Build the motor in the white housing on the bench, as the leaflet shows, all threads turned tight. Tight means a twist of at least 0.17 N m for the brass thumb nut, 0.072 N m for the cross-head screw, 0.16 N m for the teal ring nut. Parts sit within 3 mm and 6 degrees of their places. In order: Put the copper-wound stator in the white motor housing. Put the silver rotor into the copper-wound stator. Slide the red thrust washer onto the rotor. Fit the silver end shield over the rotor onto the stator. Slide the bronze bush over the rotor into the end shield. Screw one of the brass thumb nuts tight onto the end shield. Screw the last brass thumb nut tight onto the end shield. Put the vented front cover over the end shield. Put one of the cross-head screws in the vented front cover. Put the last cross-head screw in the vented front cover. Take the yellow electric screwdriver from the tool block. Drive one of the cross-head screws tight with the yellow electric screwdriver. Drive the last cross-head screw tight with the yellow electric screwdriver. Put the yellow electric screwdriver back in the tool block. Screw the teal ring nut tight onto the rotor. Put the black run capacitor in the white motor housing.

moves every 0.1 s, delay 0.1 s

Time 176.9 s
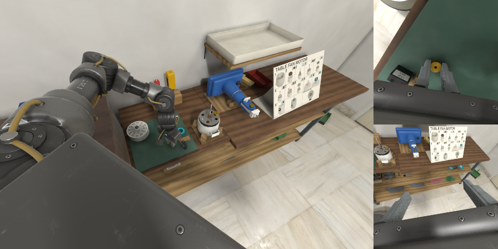C552 R632570266504556583591465520110e639559155 L478674355500600500420500560021e427571361 E533552

L526462512500501500500
L535463517
L540466518500502501500
L541469520500502501500
L542470520500502500500
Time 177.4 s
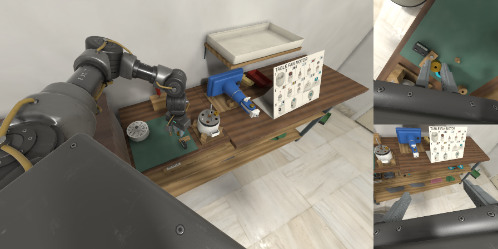C552 R632570266504556583591465520110e639558155 L491657361500600500421500562021e437561364 E533552

L541471520500502499500
Re500500499 L542470519500502499500e540474500
L541471519500502500500e541469499
L539474518501502500500e540474496
L527489513
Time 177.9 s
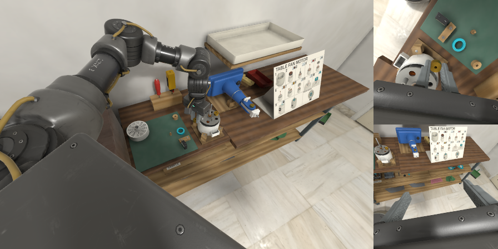C552 R632570266504556583591465520110e639558155 L511643371500600500423501564021e456550365 E533552

L514505507
L502512502500500500500
hold
hold
hold
